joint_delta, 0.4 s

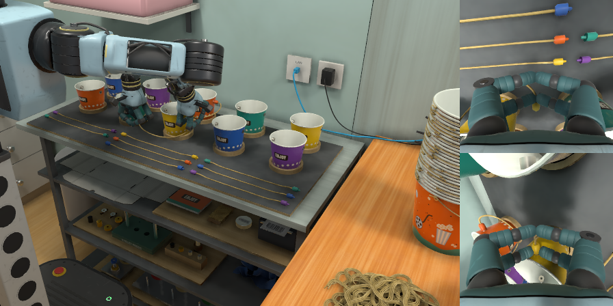R joints 83 63 -111 114 -133 47 73, 511 -240 72, 50 10 -86, -87 8 -49, 0, tips 19 -7 109, 19 6 108, -19 11 108, -19 -12 109. L joints 52 1 -73 81 -130 96 157, 409 -70 52, 0 -1 -100, 9 100 -1, 0, tips 19 5 110, 19 -6 110, -19 -7 109, -19 7 109. Torso joints 648. Base. Camera -575 -1010 707, 75 44 -50, 51 -86 1

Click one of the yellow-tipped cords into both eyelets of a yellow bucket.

R499498500499498501502500t500500499i500500499m500498499r500503499 L531544471588494492385500t500496497i500506495m500504497r500495497 B500500500
